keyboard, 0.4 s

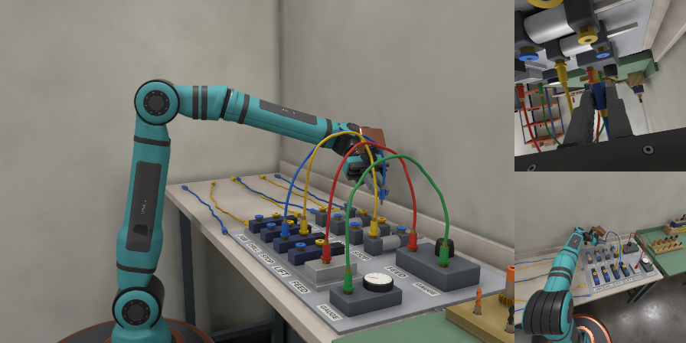R 310 319 1217, 23 46 -86, 97 0 26, 15. Camera 453, 0 21 98, 100 2 0

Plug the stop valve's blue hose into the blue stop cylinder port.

> d21 f14 s52 k2 l1 x15
